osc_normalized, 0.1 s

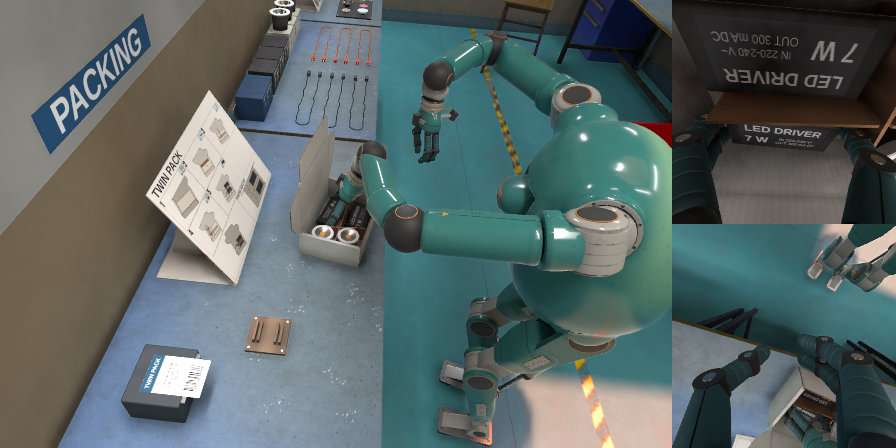R 402 -199 154, -1 1 -100, -57 82 1, 30, tips 0 -24 146, 12 23 147, -12 23 146. L 597 -7 28, 37 1 -93, -3 100 0, 120, tips 0 70 146, 12 -67 147, -12 -68 146. Base. Camera 355 892 901, 18 -69 -70, -95 -30 5

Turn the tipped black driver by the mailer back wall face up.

[0.000, 0.000, 0.000, 0.000, 0.000, 0.000, 0.53, 0.000, 0.000, 0.000, 0.000, 0.000, 0.000, 0.000, 0.000, 0.000, 0.001, -0.005, 0.039, 0.000, 0.000, 0.000, -0.81, 0.000, 0.000, 0.000, 0.000, 0.000, 0.000, 0.000, 0.000, 0.000, 0.000, 0.000, 0.000]
